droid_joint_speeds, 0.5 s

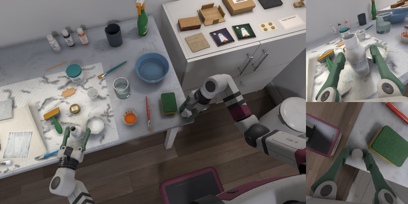R joints 30 -3 75 -154 103 -84, 440 1 20, -8 44 -90, 98 18 0, 44. L joints 1 42 51 -30 48 -118, 479 470 62, 93 -33 -18, -34 -94 -1, 68. Torso joints 701. Camera 169 231 868, 39 -11 -91, -28 -96 -1

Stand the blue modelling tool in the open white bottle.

[0.08, 0.18, 0.09, 0.44, 0.06, 0.15, 0.56, -0.41, 0.24, 0.45, 0.23, -0.20, 0.14, 0.32, 0.000]
